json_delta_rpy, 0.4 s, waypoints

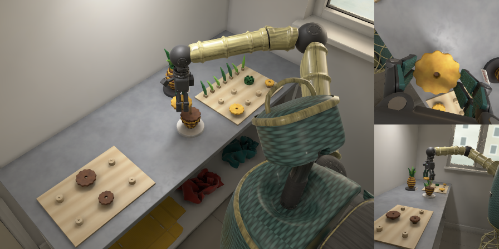R 704 -204 971, -1 2 -100, 80 -61 -2, 89. Base. Camera -132 499 1997, 51 -45 -73, -66 -75 -1

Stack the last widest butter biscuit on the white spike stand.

{"arm": {"position": {"x": -6.8, "y": -44.9, "z": -1.9}, "rotation": {"roll": -0.4, "pitch": -0.2, "yaw": 0.8}, "grip": 0.77}}
